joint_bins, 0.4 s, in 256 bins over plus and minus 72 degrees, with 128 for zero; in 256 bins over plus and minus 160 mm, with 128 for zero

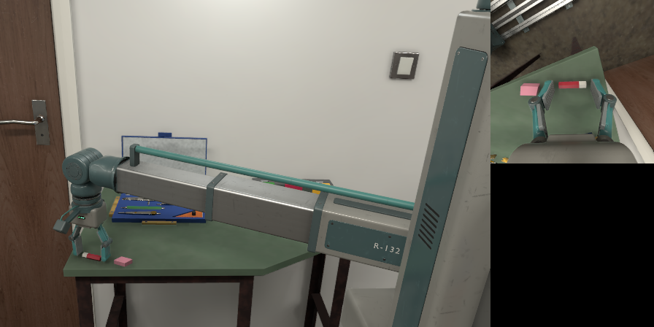R joints -67 91 193 193 0 -92 -93, 386 775 19, 0 -1 -100, 34 94 -1, 64. Torso joints 535. Camera -549 519 630, 93 -11 -36, -9 -99 6

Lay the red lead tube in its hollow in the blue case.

128 128 128 128 128 128 128 117 128
